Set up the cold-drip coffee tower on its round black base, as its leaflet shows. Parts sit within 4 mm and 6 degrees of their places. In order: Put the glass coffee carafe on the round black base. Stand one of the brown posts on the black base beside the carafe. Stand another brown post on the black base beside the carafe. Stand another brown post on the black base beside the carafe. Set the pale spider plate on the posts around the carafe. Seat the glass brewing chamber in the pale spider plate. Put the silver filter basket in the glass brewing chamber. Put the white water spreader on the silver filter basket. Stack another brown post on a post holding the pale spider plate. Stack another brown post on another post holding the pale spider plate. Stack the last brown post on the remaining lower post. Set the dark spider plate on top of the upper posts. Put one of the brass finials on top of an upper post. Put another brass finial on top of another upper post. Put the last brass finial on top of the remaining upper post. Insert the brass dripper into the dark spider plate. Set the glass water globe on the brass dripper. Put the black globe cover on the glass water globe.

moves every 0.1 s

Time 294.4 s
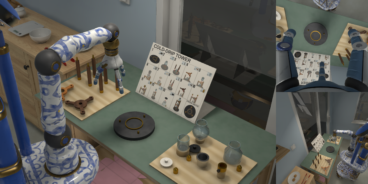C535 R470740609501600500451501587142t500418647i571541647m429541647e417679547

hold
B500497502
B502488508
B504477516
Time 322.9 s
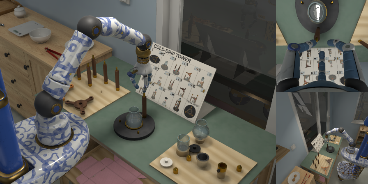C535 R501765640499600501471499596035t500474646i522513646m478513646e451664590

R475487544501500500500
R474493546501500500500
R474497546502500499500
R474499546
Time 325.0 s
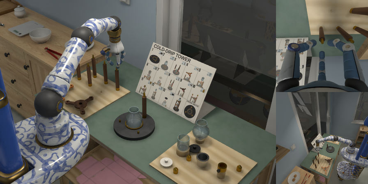C535 R467770700502600507471494595035t500474646i522513646m478513646e437691621

R500522500
R501528500
R501529500
R500527500
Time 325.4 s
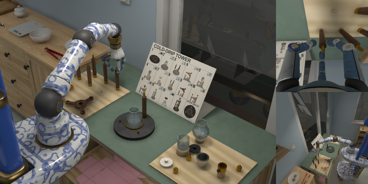C535 R467781700502600507471494595035t500474646i522513646m478513646e438696623

R500522500
R500517500t500502500i498499500m502499500
R500511499t500504500i496498500m504498500
R500507499
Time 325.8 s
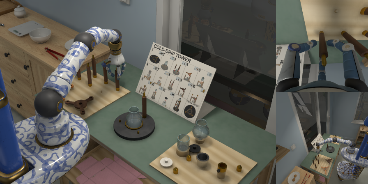C535 R467788700502600507471494595032t500476646i521512646m479512646e438699624

Rt500504500i496498500m504498500
Rt500504500i496498500m504498500
Rt500504500i496498500m504498500
Rt500504500i496498500m504498500
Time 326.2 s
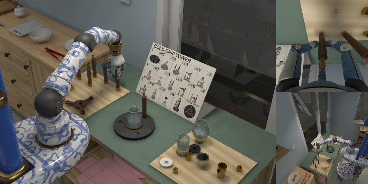C535 R467789700502600507470494595022t500481646i516510646m484510646e438699624

Rt500504500i496497500m504497500
Rt500499500i499499500m501499500
R500500500t500505497i492495495m508495495
Rt500512494i484491490m515491490
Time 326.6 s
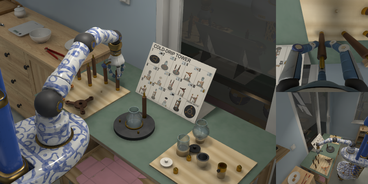C535 R467789700502600507470494595018t500482646i514508646m486508646e438699624

R500499500t500516492i480489488m520489488
R500492500i481490489m518490489
R500485499m518490489
R502477492
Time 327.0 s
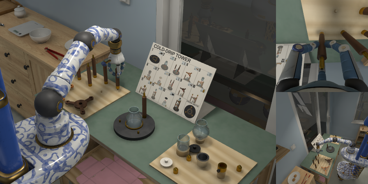C535 R467785700502600507470494595016t500483646i514508646m486508646e438698624

R505471483i482489489
R509466472e497459480
R511465463500500500500e497455474
R512465457
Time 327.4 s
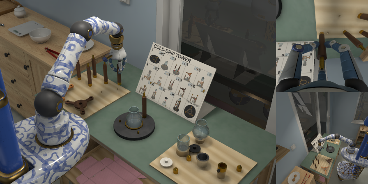C535 R471772687502600508471493595016t500483646i514508646m486508646e437681616

R513467455
R514468454499500500500
R514470453
R514472451
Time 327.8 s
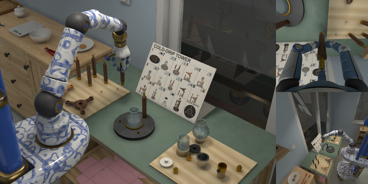C535 R476760670503600508471493595016t500483646i514508646m486508646e437665601

R515474451
R516476450
R516479449
R515482448
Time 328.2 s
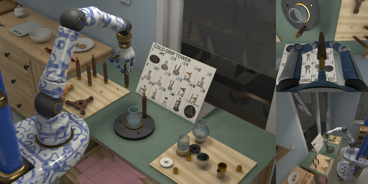C535 R483750647502600508471493595016t500483646i514508646m486508646e436655586

R516485448
R516490446499500500500
R517496445
R517505447
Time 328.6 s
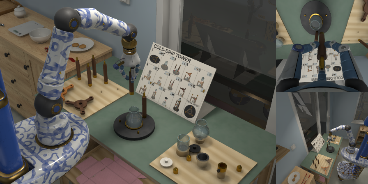C535 R490747624502600508471493595016t500483646i514508646m486508646e434649573

R516513449
R514525454
R512535460
R509544470
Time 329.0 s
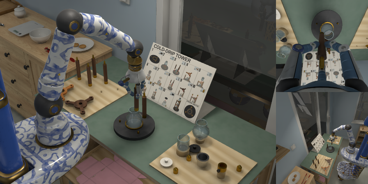C535 R496759606502600507471493595016t500483646i514508646m486508646e437649569

R506549478
R504547487
R502541493
R501529497
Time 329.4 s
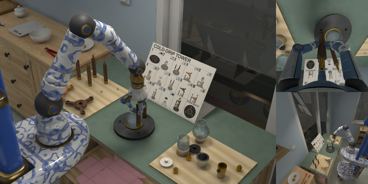C535 R498777601501600507471494595016t500483646i514508646m486508646e447654573

R500518499
R499508500
hold
hold
hold
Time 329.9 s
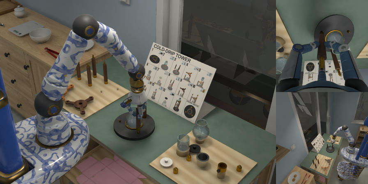C535 R497781601502600507470494595016t500483646i514508646m486508646e450656574

Ri483488489
hold
hold
R500500500499500499500
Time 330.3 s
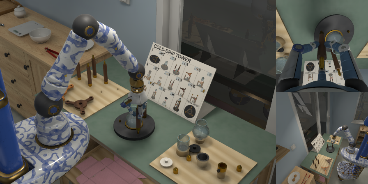C535 R498781601502600507471494595016t500483646i514508646m487508646e450656574

R499502501498500499500
R499504502497500499500
R499504501
R499504500498500500500
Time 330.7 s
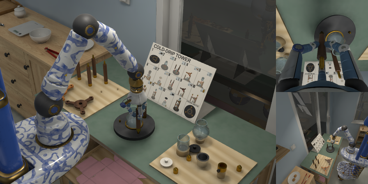C535 R497782602503600504471497596016t500483646i514508646m487508646e449657576

R500504500499500500500
R500505501
R500505500
R500504499
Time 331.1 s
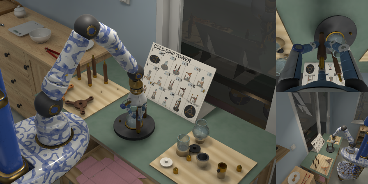C535 R497784602503600503471498596016t500483646i514508646m487508646e450658578

R500504500
R500505500
R500505500e501503505
R500504500
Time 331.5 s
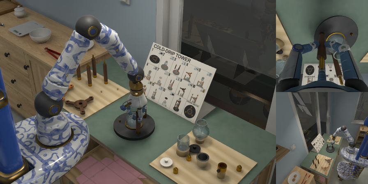C535 R497786602503600503470498596016t500483646i514508646m487508646e451659579

R500504500
R500503499
R500500500
hold
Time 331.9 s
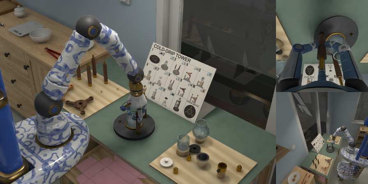C535 R497787602503600503470498596016t500483646i514508646m487508645e451659579

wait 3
Rt500515492m517490490
Rt500514493i484490490m515491491
Rt500506497i493495496m507496496
Rt500499500i500500501m500500501
Rt500499500i501500500m499500500
Rt500499500i501501500m499501500
Rt500499500
hold
R500495499t500495500i505502500m496502500
R500487500i506503500m495503500
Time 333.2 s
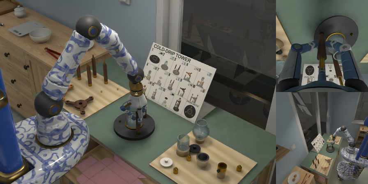C535 R497786602503600503470498596023t500479646i517509646m484509646e451659579

R500474500i504503500
R500462500
R497457504t500498501i502501501m497502501
R493460510
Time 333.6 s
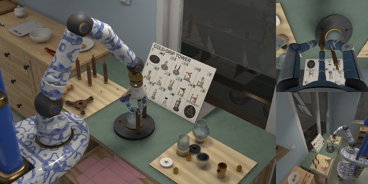C535 R497772602504600503471498596032t500476646i521512646m479512646e443653574

R486468522i501501500
R479475535
R473483543500500501500
R471489546501500501500
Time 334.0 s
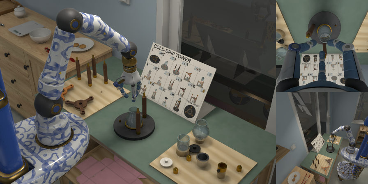C535 R489761615504600503471498596035t500474647i522513646m478513647e435650574

R470493548
R469496547
R469498547501500501500
R470499547
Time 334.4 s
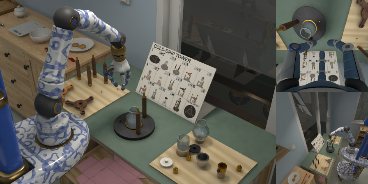C535 R477759632503600504471498596035t500474647i522513646m478513647e431651581

R470500547
R469501547501499501500
R470502546
R470503546502500501500
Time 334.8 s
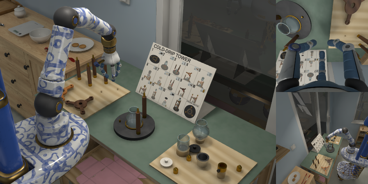C535 R463759654502600504470497595035t500474647i522513646m478513647e429655590

R470504548
R470505548e490517529
R470505548e489520530
R470506547e490522529
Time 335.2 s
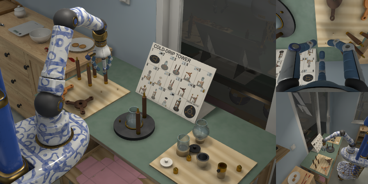C535 R451761672502600505471496596035t500474647i522513646m478513647e425662602

R470507546502500501500e491524529
R470507547
R470508547
R471509546
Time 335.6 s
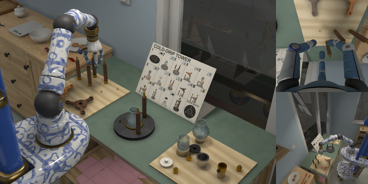C535 R437764694501600506471495596035t500474647i522513646m478513647e421674615

R474510542
R478510536
R484509526
R491508516
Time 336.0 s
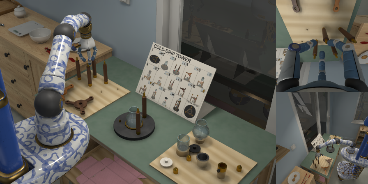C535 R427768708502600506471495596035t500474647i522513646m478513647e417690625

R496505508
R499501503
R500500500501499501500
hold
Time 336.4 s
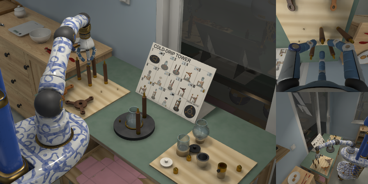C535 R426769711501600507471494595035t500474647i522513646m478513647e417693627

hold
hold
R500505500
R500512501
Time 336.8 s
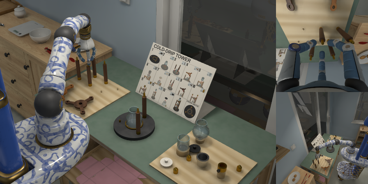C535 R426771711501600507470493595035t500474647i522513646m478513647e417693627

R500522502
R500528502
R500529501
R500527500
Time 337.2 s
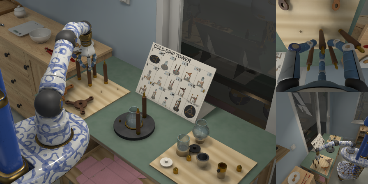C535 R426782711501600507470493595035t500474647i522513646m478513647e417698629

R500522500
R500517500t500504500i498499500m503498500
R500512500t500506500i496497500m505497500
R500507500t500506500
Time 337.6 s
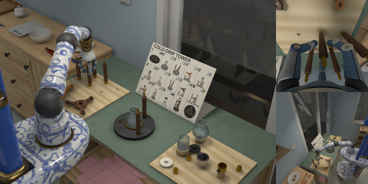C535 R426789711501600507470493595028t500479647i520511647m481511647e417702630

Rt500506500i496497500m505497500
Rt500506500i496498500m505497500
Rt500506500i496498500m505497500
Rt500501500i499500500m505497500
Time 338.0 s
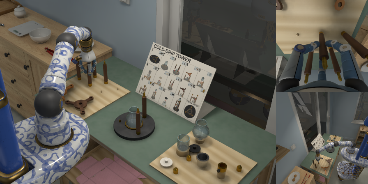C535 R426789711501600507470493595019t500484648i517510647m485509648e417702630

Rt500504498i495497498m505497497
Rt500510494i487492493m512493492
Rt500516492i481489489m517490489
Rt500512494i485491492m514492492
R500498500i485491492
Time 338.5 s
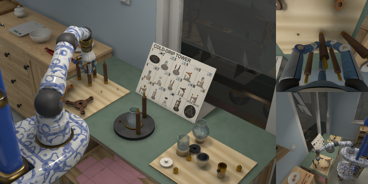C535 R426789711501600507470493595016t500486646i516509646m487508646e417702630

R500493500m514491492
R500486499t500512494i484490491
R504482492m515491491
R509481482
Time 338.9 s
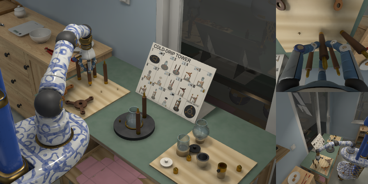C535 R426785710501600507470493595016t500486646i516509646m487508646e417698629

R516483468t500514493i481489489m517490490
R522486457t500516492i480488488m519489488
R526489450
R527492449499501499500
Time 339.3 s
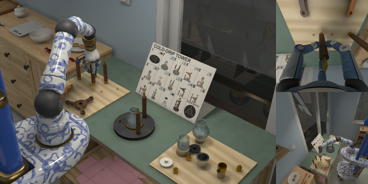C535 R435779694500600508470492595016t500486646i516509646m487508646e422679619

R527494448i480488487
R527495448499500500500
R528496447
R527498449e509478473
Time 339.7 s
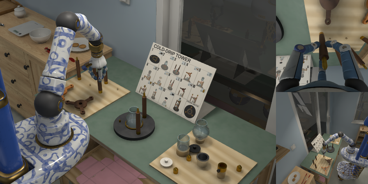C535 R446777673501600508470492595016t500486646i516509646m487508646e427666606

R527499449
R527499448
R527499449
R527500449
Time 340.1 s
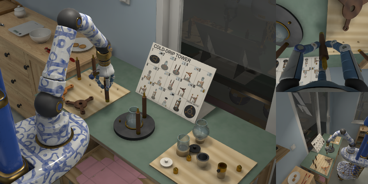C535 R458777651501600508470492595016t500486646i516509646m487508646e431658594

R528501448
R527502450
R524504455
R519505462
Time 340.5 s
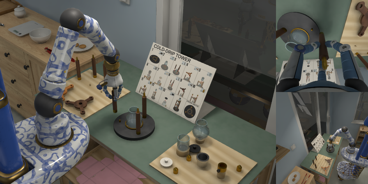C535 R469778631500600508470493595016t500486646i516509646m487508646e437654584

R513505474
R508505484
R504503493
R501501498
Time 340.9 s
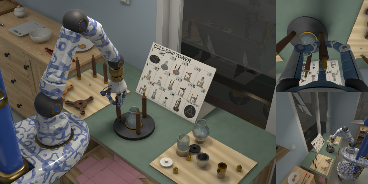C535 R473780623500600507470493595016t500486646i516509646m487508646e439654581

hold
R500500500500500499500
hold
hold
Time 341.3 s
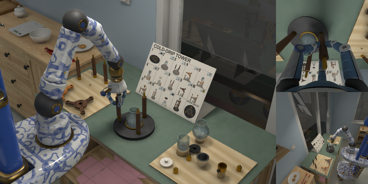C535 R473780623501600507470493595016t500486646i516509646m487508646e439654581

hold
R501501501500500501500
R503503502499500501500
R504504502499500501500
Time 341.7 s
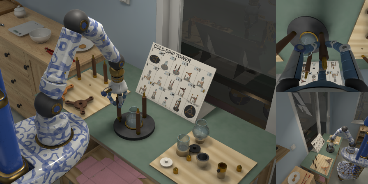C535 R474781623500600507470494595016t500486646i516509646m487508646e440655582

R503505502499500501500
R501505501
R501505501
R500504500
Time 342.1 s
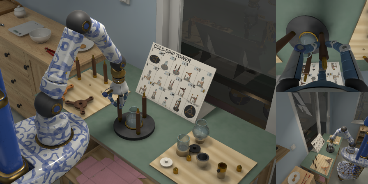C535 R474784624499600506470494595016t500486646i516509646m487508646e442656584

R500504500
R500504500
R500505500
R500505500
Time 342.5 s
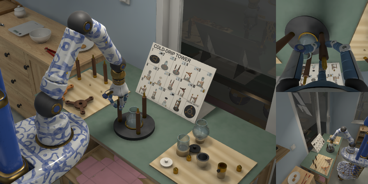C535 R474786624499600506470494595016t500486646i516509646m487508646e443657585

R500504500
R500504500
R500504500
R500504500
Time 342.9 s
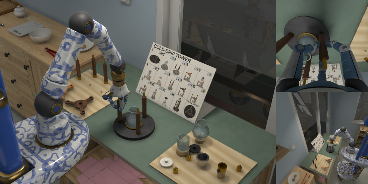C535 R474787624499600506470494595016t500486646i516509646m487508646e444658586

R500500500
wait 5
Rt501514493i482489490m517490490
Rt500506497i492495496m508496496
Rt500499500i500500501m500500501
Ri501500500m499500500
Rt500499500i501501500m499501500
Rt500498500i501501499m498501499
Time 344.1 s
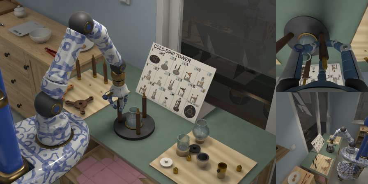C535 R474787624499600506470494595020t500484647i518510647m485509647e444658586

Rt500497499i502501499m498501499
Rt500498500
Rt500498500
R500495500t500495500i503502500m495502500
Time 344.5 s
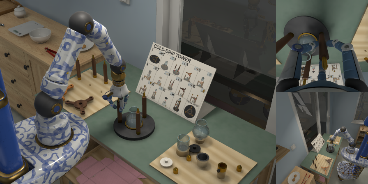C535 R474787624499600506470494595025t500481646i520511646m484510646e444658586

R500487500t500495500i502501501m495502501
R500475500i501501501m496502501
R500463500t500498501m498502501
R498459502500501500500t500493500i505503500m494504500
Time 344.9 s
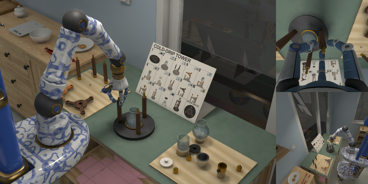C535 R474778624500600506470494595033t500476647i522512647m479512647e439654581

R494462506500503501500t500488500i510506500m489506500
R483472514499505501500t500484500i514508500m486508500
R470483523499508501500t500483500i516509500m484509500
R461493530499510500500t500485500i514508500m486508500
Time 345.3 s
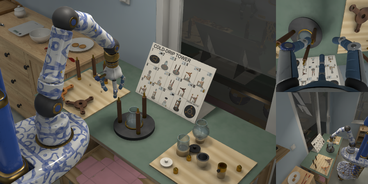C535 R465765631500600505480495598070t500456647i537522647m463521647e431649577

R457501533499512501500
R457507534499514501500t500495500
R458510533499515501500
R458511532499515501500
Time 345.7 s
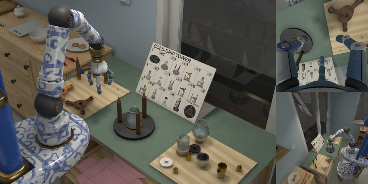C535 R449767643500600504497496600085t500449647i544525647m457525647e425651585

R458513532500516501500
R458514532500517500500
R459515532500517500500
R458517532499517501500
